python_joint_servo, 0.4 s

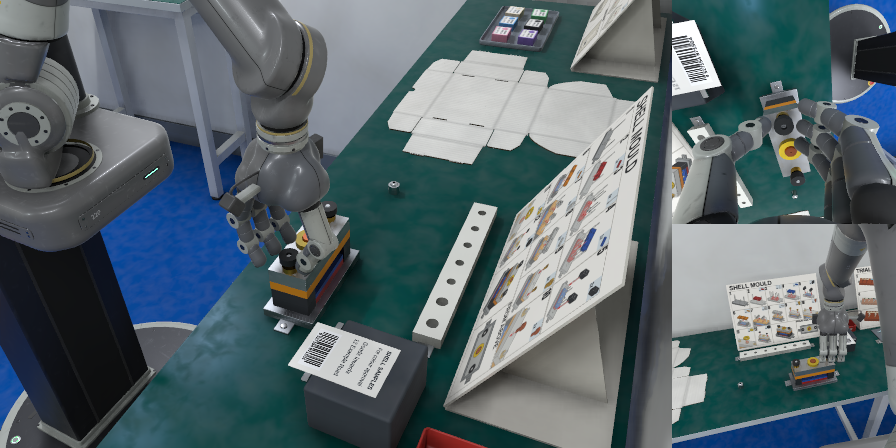R joints -40 16 -44 119 -3 64 162, 483 10 119, -8 2 -100, -98 20 8, 34, tips 0 -29 176, 30 26 178, 0 27 179, -30 27 178. Torso joints 667. Camera 870 -525 670, -40 68 -61, 88 47 -5
arm.servo_j([-0.694, 0.285, -0.768, 2.071, -0.047, 1.120, 2.822])
arm.gripper.move(0.034)
arm.move_thumb(0.000, -0.029, 0.176)
arm.move_index(0.030, 0.026, 0.178)
arm.move_middle(0.000, 0.027, 0.179)
arm.move_ring(-0.030, 0.027, 0.178)
torso.move(0.667)

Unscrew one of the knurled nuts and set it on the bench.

arm.servo_j([-0.958, 0.412, -1.126, 2.080, 0.160, 1.189, 3.010])
arm.gripper.move(0.033)
arm.move_middle(0.000, 0.028, 0.179)
